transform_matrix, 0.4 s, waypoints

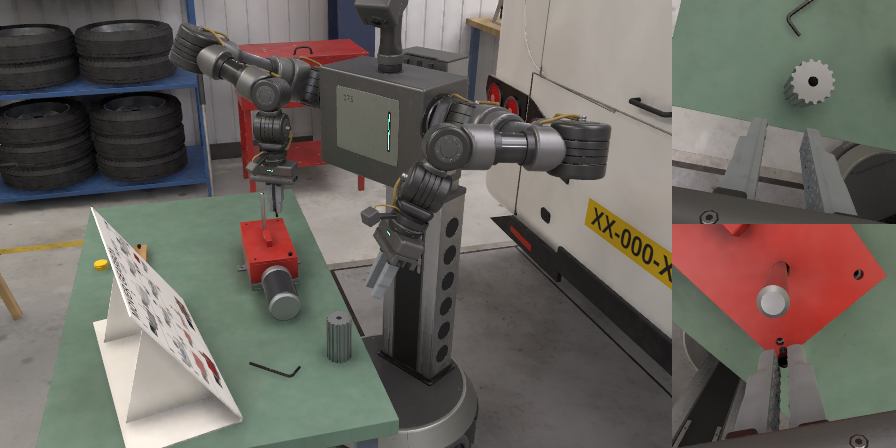R 361 -101 953, 0 0 -100, 50 -87 0, 8. L 522 393 1006, 36 -21 -91, -50 -87 0, 27. Base. Camera 1262 1070 1633, -62 -65 -45, -72 69 -1
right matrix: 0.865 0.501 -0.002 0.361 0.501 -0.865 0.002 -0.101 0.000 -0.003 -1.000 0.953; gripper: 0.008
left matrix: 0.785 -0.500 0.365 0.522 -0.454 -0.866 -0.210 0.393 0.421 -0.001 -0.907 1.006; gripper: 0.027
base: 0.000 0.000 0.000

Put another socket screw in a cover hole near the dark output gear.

right matrix: 0.865 0.502 -0.001 0.361 0.502 -0.865 0.002 -0.096 0.000 -0.003 -1.000 0.937; gripper: 0.000
left matrix: 0.786 -0.500 0.364 0.523 -0.454 -0.866 -0.210 0.394 0.420 0.000 -0.907 1.006
